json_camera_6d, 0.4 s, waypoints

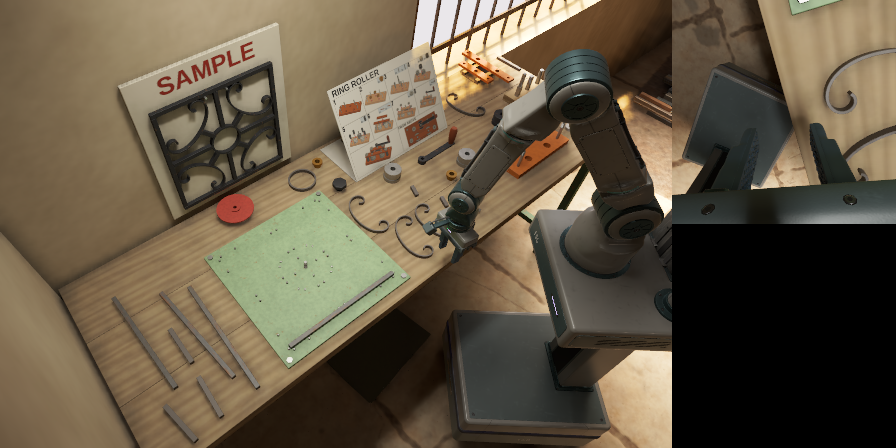R 301 73 1279, 0 62 78, -48 -69 54, 44. Base. Camera 1134, 0 -61 -79
{"arm": {"position": [0.301, 0.073, 1.279], "rotation": [-0.878, 0.375, -0.298, -0.479, -0.689, 0.544], "gripper": 0.044}, "base": [0.000, 0.000, 0.000]}

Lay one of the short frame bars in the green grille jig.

{"arm": {"position": [0.301, 0.072, 1.279], "rotation": [-0.880, 0.372, -0.296, -0.475, -0.691, 0.545], "gripper": 0.044}, "base": [0.006, 0.000, 0.047]}
